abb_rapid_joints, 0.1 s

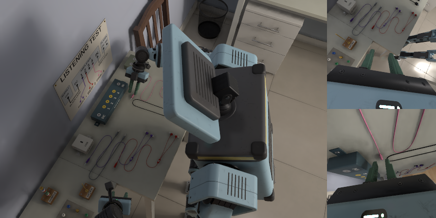R joints 38 46 -15 91 81 -80 114, 480 -331 35, 15 58 -80, -97 25 0, 22. L joints 43 55 -12 122 93 -91 138, 400 257 196, 5 -58 -81, -100 -9 0, 40. Torso joints 451. Base. Camera 211 553 1400, 6 -51 -86, -99 -16 2
T_ROB_R: MoveAbsJ [37.6,46.3,-15.0,90.9,81.5,-80.1,114.5], vmax, fine, tool0;
T_ROB_R: g_MoveTo 22.0;
T_ROB_L: MoveAbsJ [42.6,54.9,-11.7,121.6,93.0,-91.3,137.8], vmax, fine, tool0;
T_ROB_L: g_MoveTo 40.1;
Set_torso [451.3];
Set_base [0.0,0.0,0.0];

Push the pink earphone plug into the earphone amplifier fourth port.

T_ROB_R: MoveAbsJ [37.3,45.6,-15.5,89.9,80.8,-79.3,113.6], vmax, fine, tool0;
Set_base [-0.3,-0.1,0.0];
